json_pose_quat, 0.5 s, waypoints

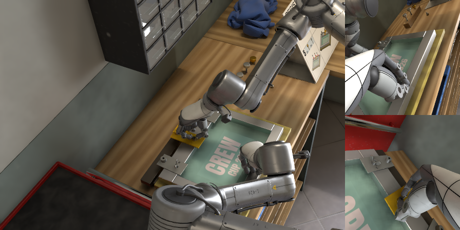R 659 -131 875, -1 0 -100, 92 40 -1, 2, tips 18 39 122, 19 68 124, 7 47 80, -11 44 71. L 435 -85 878, 1 -1 -100, -74 67 -1, 0, tips 18 -46 132, 24 -56 134, 6 -58 134, -11 -61 131. Base. Camera 222 631 1926, 38 -57 -73, -88 -45 -11
{"right": {"position": [0.659, -0.131, 0.875], "rotation": [0.002, -0.549, -0.836, 0.003], "gripper": 0.002, "thumb": [0.018, 0.039, 0.122], "index": [0.019, 0.068, 0.124], "middle": [0.007, 0.047, 0.080], "ring": [-0.011, 0.044, 0.071]}, "left": {"position": [0.435, -0.085, 0.878], "rotation": [0.001, -0.408, 0.913, -0.005], "gripper": 0.000, "thumb": [0.018, -0.046, 0.132], "index": [0.024, -0.056, 0.134], "middle": [0.006, -0.058, 0.134], "ring": [-0.011, -0.061, 0.131]}, "base": [0.000, 0.000, 0.000]}

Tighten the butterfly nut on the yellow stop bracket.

{"right": {"position": [0.659, -0.130, 0.875], "rotation": [-0.001, -0.804, -0.595, 0.001], "gripper": 0.000, "thumb": [0.020, 0.060, 0.112], "index": [0.024, 0.042, 0.110], "middle": [0.007, 0.047, 0.074], "ring": [-0.011, 0.044, 0.066]}, "left": {"position": [0.436, -0.083, 0.867], "rotation": [0.001, -0.409, 0.912, 0.000], "thumb": [0.018, -0.050, 0.131], "index": [0.024, -0.055, 0.133], "ring": [-0.011, -0.062, 0.131]}}
